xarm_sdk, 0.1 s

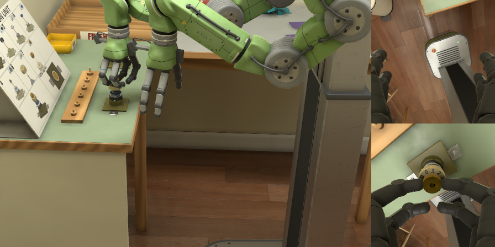R 464 -108 72, 0 0 -100, -56 -83 0, 20, tips 18 -19 131, 18 18 131, -18 13 129, -18 -12 129. L 344 118 147, 4 -8 -100, -34 -94 6, 126, tips 18 74 147, 18 -74 147, -18 -74 147, -18 74 147. Base. Camera 329 1454 795, -3 -88 -48, -100 2 2
right.set_servo_cartesian([464.2, -107.6, 71.7, 179.9, -0.1, -34.4])
right.set_gripper_position(138)
right.move_thumb(18.3, -18.7, 130.9)
right.move_index(18.4, 17.7, 130.7)
right.move_middle(-18.4, 13.0, 129.1)
right.move_ring(-18.4, -12.4, 129.2)
left.set_servo_cartesian([343.7, 118.5, 147.1, 176.4, -3.6, -19.8])
left.set_gripper_position(850)
left.move_thumb(18.4, 74.0, 146.6)
left.move_index(18.4, -74.1, 146.5)
left.move_middle(-18.4, -74.1, 146.5)
left.move_ring(-18.4, 74.1, 146.5)
base.move(0.0, 0.0, 0.0)

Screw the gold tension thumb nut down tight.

right.set_servo_cartesian([470.7, -102.4, 72.0, 179.9, 0.0, -63.1])
right.set_gripper_position(40)
right.move_thumb(18.3, -16.0, 129.8)
right.move_index(18.4, 12.9, 128.8)
right.move_middle(-18.4, 13.4, 129.0)
right.move_ring(-18.4, -11.8, 128.6)
left.set_servo_cartesian([343.9, 118.3, 147.0, 176.4, -3.6, -19.8])
base.move(-0.1, 0.1, 0.0)
